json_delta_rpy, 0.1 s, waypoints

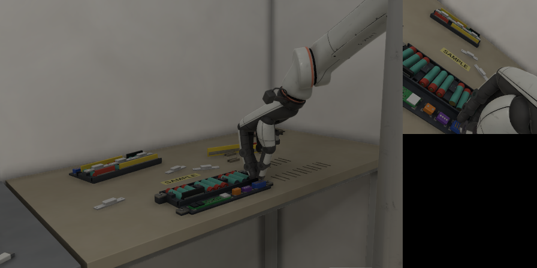R 444 285 847, 0 0 -100, 75 66 0, 0, tips 22 59 176, 34 74 178, 8 73 178, -14 58 87, -31 57 79. Base. Camera -518 355 1149, 98 7 -21, 7 -100 -3

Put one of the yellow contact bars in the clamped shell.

{"arm": {"position": {"x": 0.0, "y": 0.0, "z": 4.0}, "rotation": {"roll": 0.4, "pitch": -0.1, "yaw": -0.1}, "thumb": {"thumb_x": 0.0, "thumb_y": -4.0, "thumb_z": 0.0}, "index": {"index_x": 0.0, "index_y": 5.0, "index_z": 0.0}, "middle": {"middle_x": 0.0, "middle_y": 6.0, "middle_z": 0.0}, "ring": {"ring_x": 0.0, "ring_y": -1.0, "ring_z": 2.0}, "little": {"little_x": 1.0, "little_y": 0.0, "little_z": 2.0}}, "base": {"forward": 0.2, "left": -0.1, "turn_left": 0.0}}
